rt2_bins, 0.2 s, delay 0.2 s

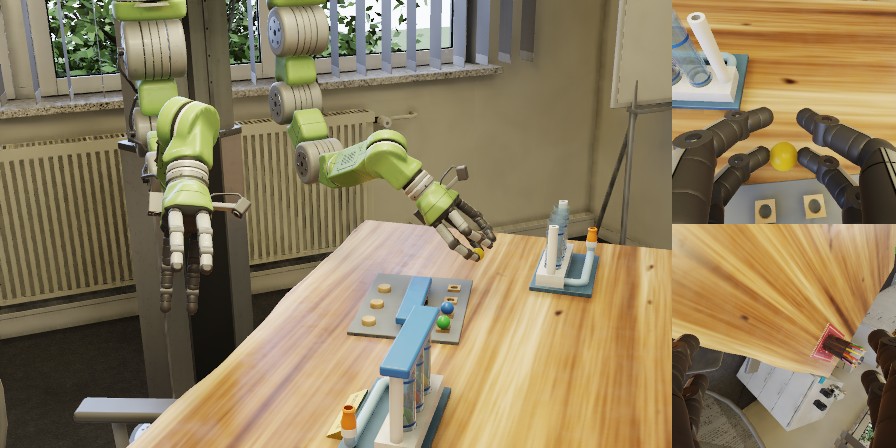R 556 -526 236, 50 -50 -71, 66 -30 68, 126, tips 18 -74 147, 18 74 147, -18 74 147, -18 -74 147. L 624 118 117, 70 27 -66, 36 -93 0, 17, tips 18 17 147, 18 -16 147, -18 -19 148, -18 19 148. Base. Camera 1360 -1113 652, -63 70 -33, 75 66 -3

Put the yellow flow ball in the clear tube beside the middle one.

0 128 128 128 128 128 128 0 128 128 128 128 128 128 128 128 128 128 128 128 142 158 143 129 126 134 220 128 128 128 128 128 128 128 129 127 128 127 128 128 128 128
